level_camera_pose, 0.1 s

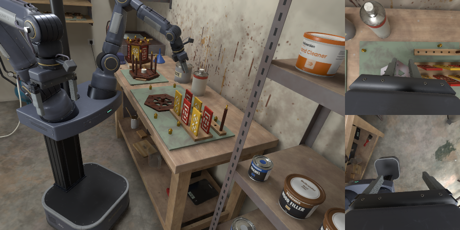R -322 359 614, 0 100 0, -46 0 -89, 110. L 117 435 1256, 40 90 14, 34 0 -94, 34. Base. Camera 1546, 5 51 86, 100 -10 0
R420590403500600500454500411110 L529609564540590514534500406034 B500500500

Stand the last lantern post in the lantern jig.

R419590403 L537609552543590510523499403034
